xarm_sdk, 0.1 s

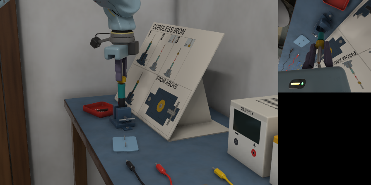R 517 477 142, 0 0 -100, 59 81 -1, 23. Camera 258 -509 359, 29 92 -26, 95 -30 0
arm.set_servo_cartesian([516.8, 477.1, 141.6, -179.7, 0.1, 144.0])
arm.set_gripper_position(266)

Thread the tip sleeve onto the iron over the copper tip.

arm.set_servo_cartesian([521.0, 472.8, 139.6, -179.7, 0.1, 115.5])
arm.set_gripper_position(3)
